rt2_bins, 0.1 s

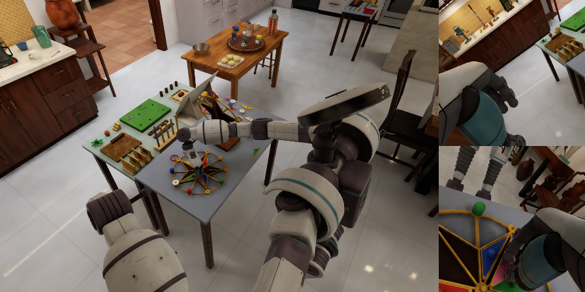R 670 11 851, -2 5 -100, -89 45 4, 0, tips 22 49 153, 34 71 154, 9 66 154. L 463 583 1335, 4 0 -100, -100 0 -4, 50, tips 21 -23 153, 34 -93 155, 9 -93 155. Base. Camera -61 690 2085, 44 -54 -71, -79 -62 -2

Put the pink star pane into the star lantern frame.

0 128 128 127 125 125 126 255 128 128 128 128 128 128 128 128 128 128 128 128 128 128 128 147 128 128 128 128 128 128 128 128 128 128 128 128
